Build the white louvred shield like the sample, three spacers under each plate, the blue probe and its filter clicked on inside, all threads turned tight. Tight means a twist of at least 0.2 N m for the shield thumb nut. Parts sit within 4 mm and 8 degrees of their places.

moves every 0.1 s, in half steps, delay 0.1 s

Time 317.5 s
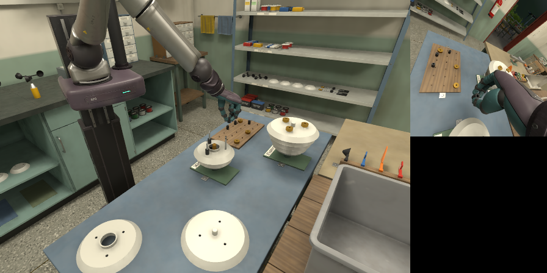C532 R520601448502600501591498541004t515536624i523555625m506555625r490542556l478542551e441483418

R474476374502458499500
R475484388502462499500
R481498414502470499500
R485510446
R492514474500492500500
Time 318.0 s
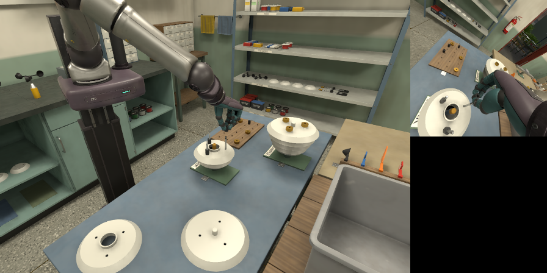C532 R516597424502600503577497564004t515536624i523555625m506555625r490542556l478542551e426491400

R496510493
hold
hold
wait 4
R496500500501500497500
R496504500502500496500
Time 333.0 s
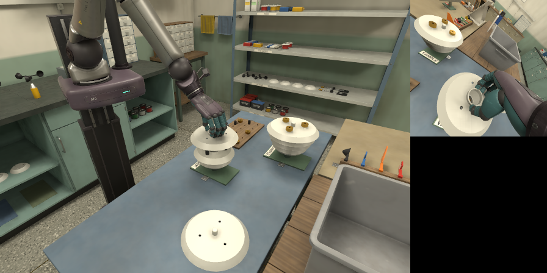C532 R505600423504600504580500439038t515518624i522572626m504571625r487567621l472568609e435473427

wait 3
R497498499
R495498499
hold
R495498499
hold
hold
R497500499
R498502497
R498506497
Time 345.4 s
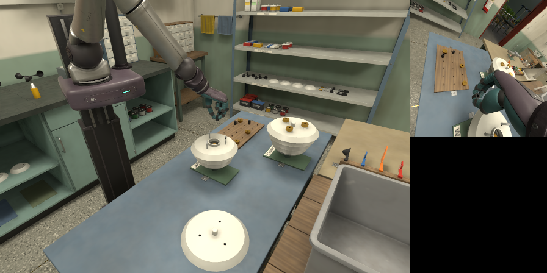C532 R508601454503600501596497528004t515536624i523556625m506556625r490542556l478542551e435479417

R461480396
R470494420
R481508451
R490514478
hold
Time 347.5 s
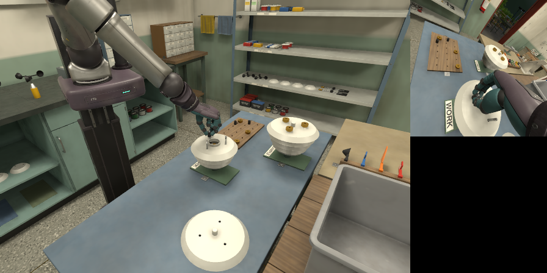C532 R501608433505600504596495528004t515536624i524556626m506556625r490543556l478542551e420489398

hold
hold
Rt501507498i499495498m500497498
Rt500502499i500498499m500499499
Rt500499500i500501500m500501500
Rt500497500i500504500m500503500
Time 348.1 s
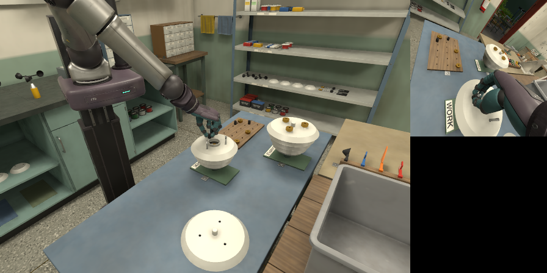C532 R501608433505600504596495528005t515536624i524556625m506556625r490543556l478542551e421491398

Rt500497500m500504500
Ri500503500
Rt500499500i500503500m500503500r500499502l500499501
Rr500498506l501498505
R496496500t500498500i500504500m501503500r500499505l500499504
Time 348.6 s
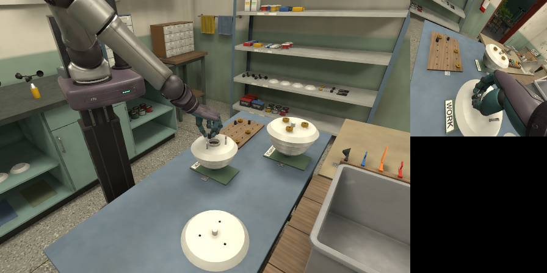C532 R501608433505600504596495528013t515532624i524560625m506561625r490543556l478542551e421491398

R496486500r500499503l501498504
R497472499i500502500r500500502l501498503
R498456501r500500502l501499503
R501448506r500500502
R512456525500502500500r500500502l500500502
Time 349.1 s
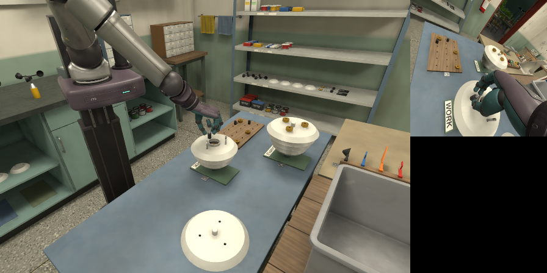C532 R501605433505600504596494528018t514530624i524564625m507564625r490541562l479538557e420487399

R529472550501504502500r500500502
R550492580499506503500r500500502l500500501
R565506601498506501500e599490577
R573516615498508501500r500499501e610500587
R574520617498508501500e609508594
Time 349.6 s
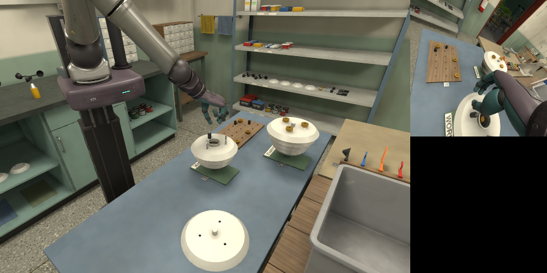C532 R510600446504600503597496525018t515530624i524564625m507564625r490541565l478539559e434481414

R572526618498508501500e606512605
R572528618498508501500e601518615
R572532618498508501500e592522625
R573532615498510501500e583526632
R573536615498508501500e574532642
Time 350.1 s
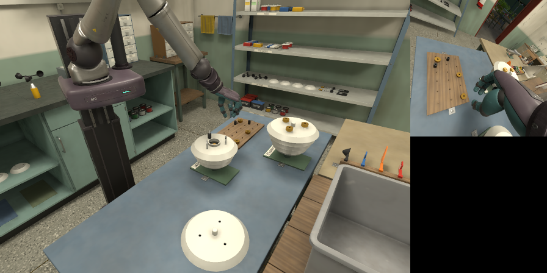C532 R524606468502600502598497519018t515530624i524564625m507564625r490540566l478539559e451483433

R572540613498508501500e566538651
R570544614498508501500e555546664
R568546611498508501500e540554682
R558544598498508501500e520556684
R548540581e500562696
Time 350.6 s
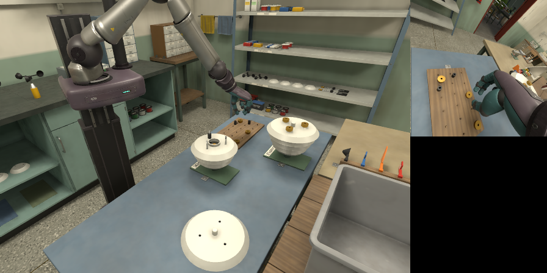C532 R540615492500600501599499513018t515530624i524564625m507564625r490540566l478539559e465491466

R543534570499504498500e481576700
R543540567499504498500e474598688
R544552569499506498500e474622660
R533558557e484616608
R521554536e493590560
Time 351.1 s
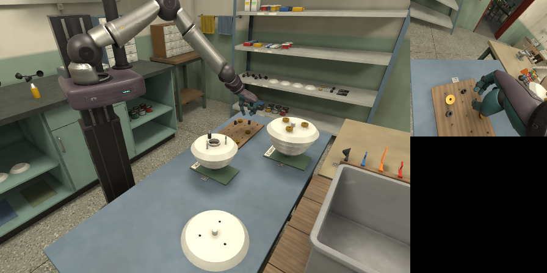C532 R551624508500600501600500510018t515530624i524564625m507564625r490540566l478539559e463508505

R508536514e500552523
R501518502e503524505
Re501510502
Re501506502
Re501506502
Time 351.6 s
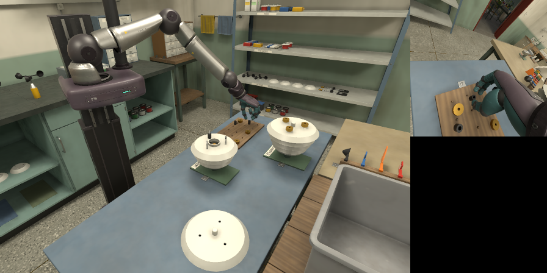C532 R554632513500600500600500508018t515530624i524564625m507564625r490540566l478539559e462520512

hold
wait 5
R498498497
hold
hold
hold
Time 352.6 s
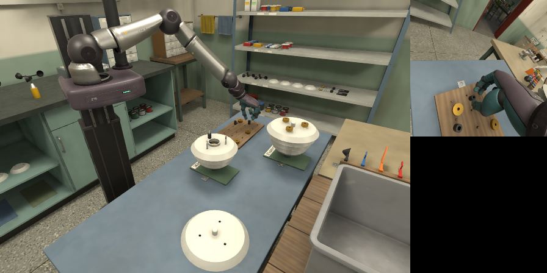C532 R554632513500600500600500508018t515530624i524564625m507564625r490540566l478539559e462520512

R497500499
R497508499
R499518498498500501500t500503500i500495500m500495500
R498526497
R498528497t500503501i500495500m500495500
R497518499t500503501i500495500m500496500
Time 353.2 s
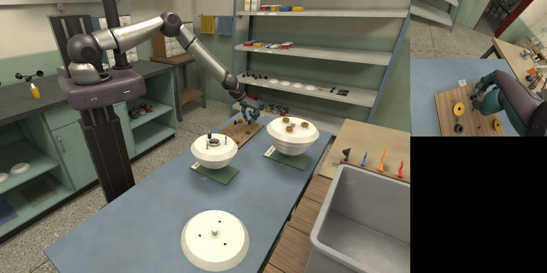C532 R554635513500600500600500508012t515533624i524560625m507559625r490540566l478539559e462522512

Rt500504500
Ri500498499
Rt501507498i499497499m499497499r500500499l501501499
Rt502511496i499496498m499495497r500500497l501500497
Ri499495498l501500497
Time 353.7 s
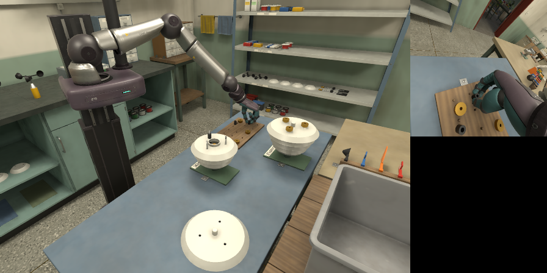C532 R554637513500600500600500508006t515536624i524557625m506556625r490540565l479539559e463524512

R496492498t501510497i499494498m500494498r500500497l501500497
R496480498m500495498r500500497l501501497
R493460492502502499500r500500497
R487438482r500500497l500500498
R475424461500508500500r500501497l500500498
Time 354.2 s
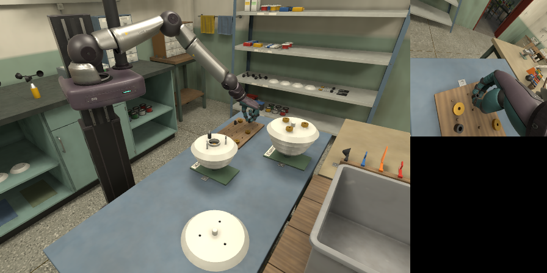C532 R554634512500600500600500508004t515536624i524556625m506555625r490540560l479540554e463522512

R461420432500512500500
R447428411500516500500
R438436395500518500500r500501498l500501499
R434442388500518500500
R431448387499518498500
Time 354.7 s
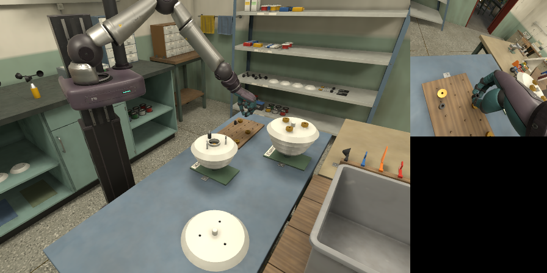C532 R545618496501600500600499498004t515536624i524556625m506555625r490541557l479540552e462500499

R431450387499518498500r499501499l500501499
R430454390499518498500
R432458389500518500500
R431462387500518500500
R432464385500520500500
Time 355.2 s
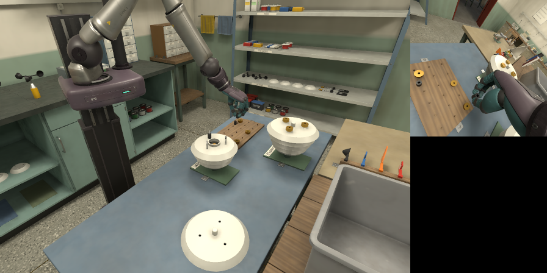C532 R531608473502600499599498484004t515536624i524556625m506555625r490542556l478542551e458483466

R432466385500520500500
R430468386500520500500
R429470384500520500500t500510496r500501500
R429470384499520498500
R431472383499520498500
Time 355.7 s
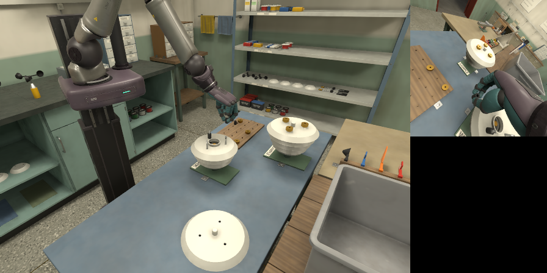C532 R517602448502600499595498470004t515536624i524556625m506555625r490542556l478542551e448473450

R431474383499520498500
R431478383500520500500
R434484388500520500500
R441492400500518500500
R454502423500514500500
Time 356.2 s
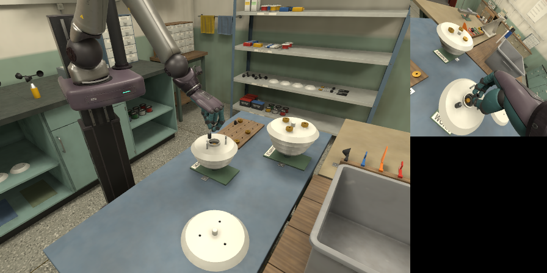C532 R502597421503600499589497455004t514536624i524556625m506555625r490543556l478542551e434468435

R469512453
R484514479
R492510493
hold
hold
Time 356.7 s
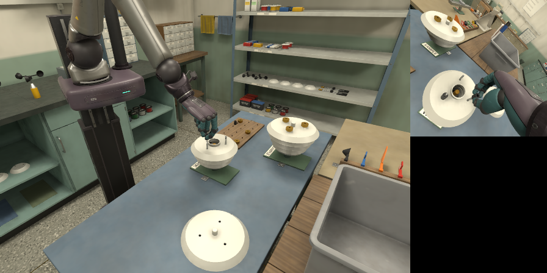C532 R498599415503600499588497452004t514536624i524556625m506555625r490543556l478542551e432469430

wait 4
R498498501
R498500501499500498500
R497500499498500497500
R496504500499500494500
R496506500499500494500
R498510501499500494500
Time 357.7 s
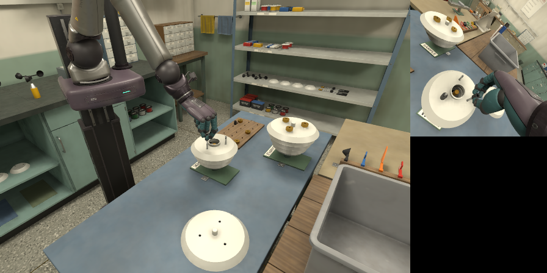C532 R498599415505600498588495452004t514536624i524556625m506555625r490543556l478542551e432470429

R498512501
R498516501t500509498i498494498
R496526500
R496536500e516532468
R498536501
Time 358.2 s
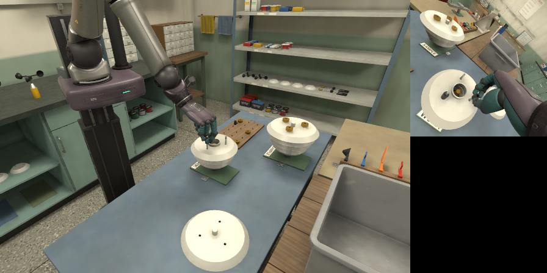C532 R498603415507600497587493452005t514536624i523556625m506555625r490543556l478542551e433473425

R498530501
R498518501
hold
hold
hold
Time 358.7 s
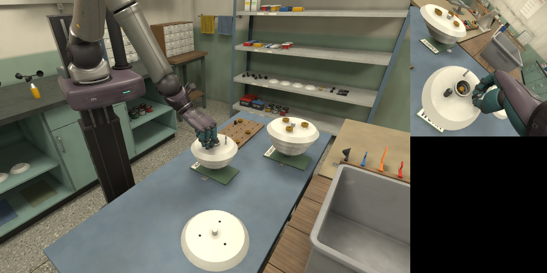C532 R499609415507600497587493452005t514536624i523556625m506555625r490543556l478542551e436478420

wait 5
Rt501505498i500497499m500498499
Rt500501500i500499500m500499500
Rt500498500i500502500m500502500
Rt500496500i500504500m500504500
R497500502
Rt500498500i500503500
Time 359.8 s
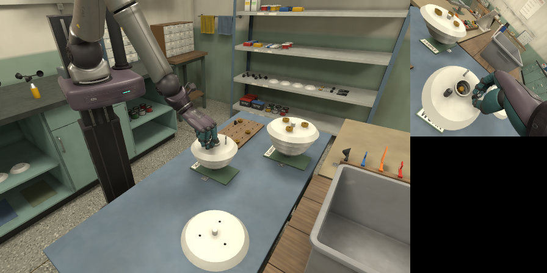C532 R499609415507600497587493452009t514533624i523558625m506558625r490543556l478542551e436478420

Rt501500500i500502500m500502500r500499502l500499504
Rm500502500r500498506l500499503
R497492499t501498500i500503500m500504500r500498506l501498506
R497480499r500500502l500499503
R498462501r500499503l500500503
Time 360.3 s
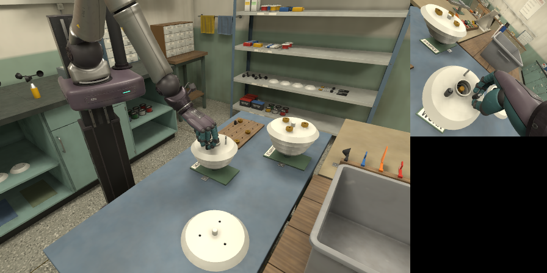C532 R499609415507600497587493452015t515531624i523561625m506562625r490541561l478540555e436478420

R498444504r500499503l500500502
R505438520500502500500
R516448548501504502500r500500502l501500501
R528468581501506502500l501500501
R537488605501508502500
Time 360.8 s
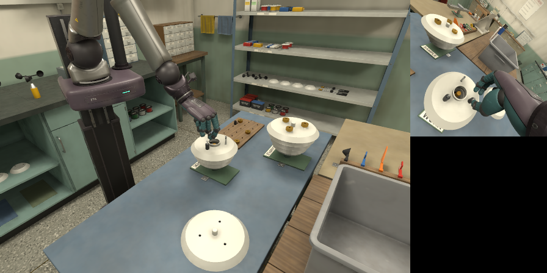C532 R500599418506600497587493451019t515529624i523563625m506564625r490540565l478539558e432470429

R544504620501508502500e554502591
R545514626501508502500e559514586
R545520626501508502500e559522579
R543524627501510502500e557528576
R543526627501510502500e558536568
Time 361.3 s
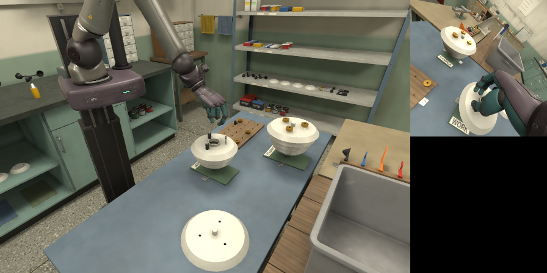C532 R509599442505600498584495446019t515529624i523563625m506564625r490540566l479539559e443470448

R543530627501510502500
R544534625501510502500
R543536623501510502500
R543538623502508503500
R543540623501508502500
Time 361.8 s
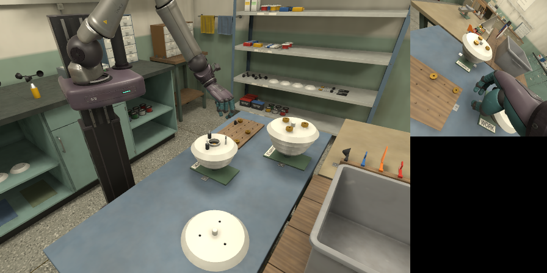C532 R520607471503600498580497440019t515529624i523563625m506564625r490540566l479539559e457481464

R543544623501508502500
R544548620501508502500
R543552619501508502500
R541558615501508502500
R537564608503508501500
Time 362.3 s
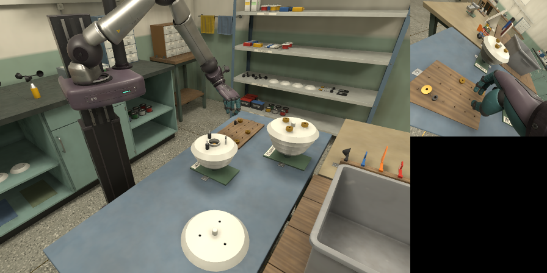C532 R529616494501600499576498435019t515529624i523563625m506564625r490540566l479539559e466494474

R532570592503508501500
R524566569
R512554541
R505536518
hold
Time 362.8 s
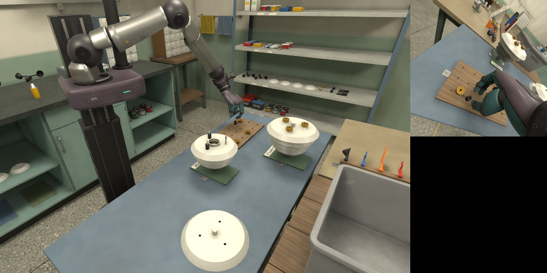C532 R535630513500600500573500432019t515529624i523563625m506564625r490540566l479539559e472513485

hold
hold
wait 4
R497508499
R496518498t500505500i500496500m500496500
R496528498
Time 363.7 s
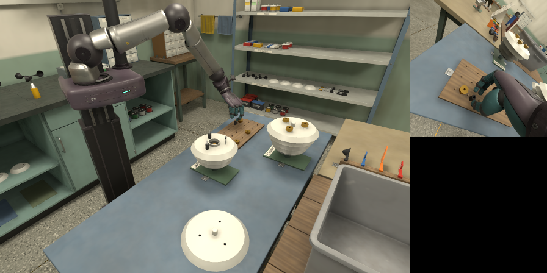C532 R536632513500600500573500432019t515529624i523563625m506564625r490540566l479539559e473515486

R499528498t500505500i500495500m500496500e502524515
Rt500504500i500495500m500496500e501518513
R497508499t500501500i500499500m501500500
Rt501505498i500498499m500498499r500501499
R497500499t501509497i499497499m500497499r500500497l500500497
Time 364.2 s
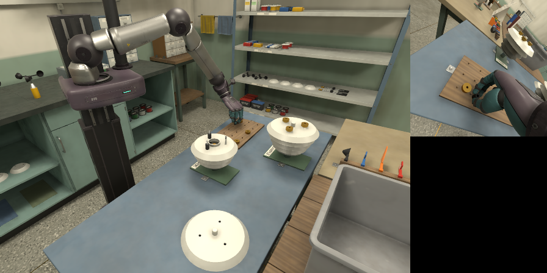C532 R536637513500600500573500432008t515535625i524557625m506559625r490540566l479539559e473519488

Rt501510496i499496498m499495498
Rt501509497i499495498r500500497
Rm500495498r500500497l501501498
R497496499t500508498l501501498
R497486499r500500497l501501498
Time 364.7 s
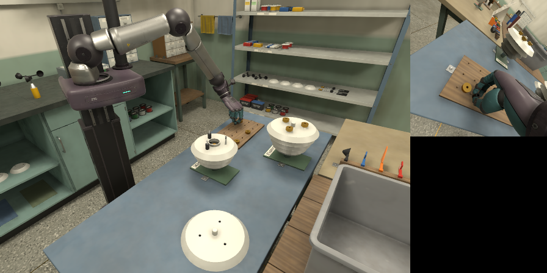C532 R536637513500600500573500432005t515538623i524557625m506558624r490540561l479540555e473519488

R496470498l500500498
R495444487500494500500r500501497l500500498
R491422468500486500500
R487412441499472498500l500501498
R479416415499462498500
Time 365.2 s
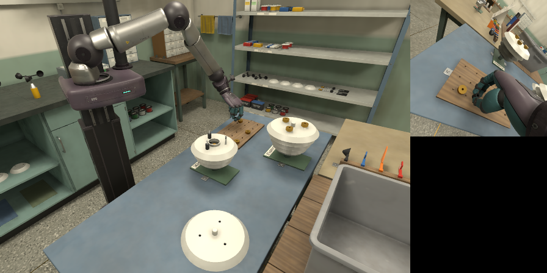C532 R535630511500600500575500434005t515537624i524557625m506558625r490541558l479541553e472512485

R476428401499454498500r500501499
R474438395500452500500
R474448395500452500500
R473454393500452500500r499501499
R472456394499452498500
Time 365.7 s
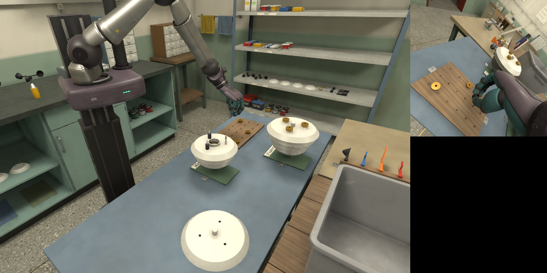C532 R531615492501600500592499461005t515537624i524557625m506558625r490542557l478541551e464491469

R470458395499452498500
R470462395500452500500
R472464394500452500500
R474466395500450500500
R474468395499450498500
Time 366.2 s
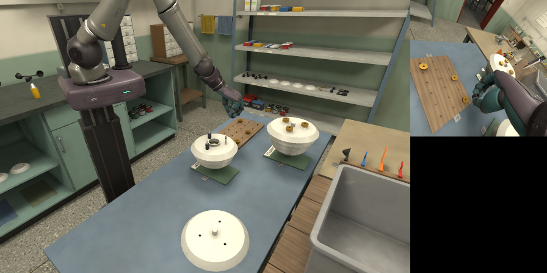C532 R525606467502600500600498498005t515537624i524557625m506558625r490542556l478542551e452480442

R474468395501450497500
R474470395502452499500
R473472393502452499500
R473474393502452499500
R474478395501452497500
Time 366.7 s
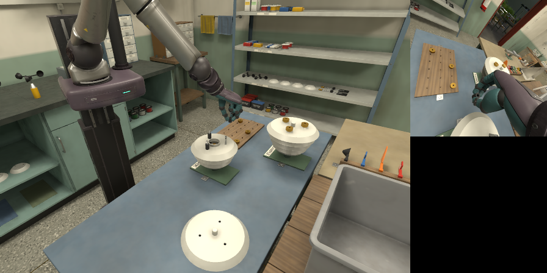C532 R521600447502600501595498531005t515537624i524557625m506558625r490542556l478542551e440481420

R474482395501452497500e445534421
R477490403502456499500e460536438
R478496418500462500500e472536451
R484506444500474500500e485534465
R488514468500484500500e496528477
